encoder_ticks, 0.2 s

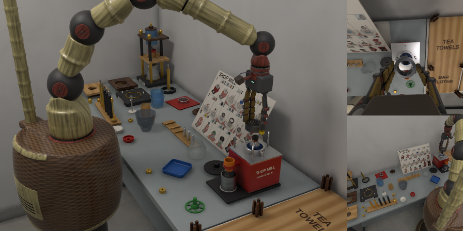R joints 52 26 22 71 0 61 -32, 452 -533 263, -1 1 -100, -35 -94 0, 67. Torso joints 260. Camera -686 -1222 907, 65 62 -43, 69 -73 -2
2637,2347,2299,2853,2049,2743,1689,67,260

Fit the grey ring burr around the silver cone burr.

2639,2364,2313,2853,2047,2706,1689,58,260
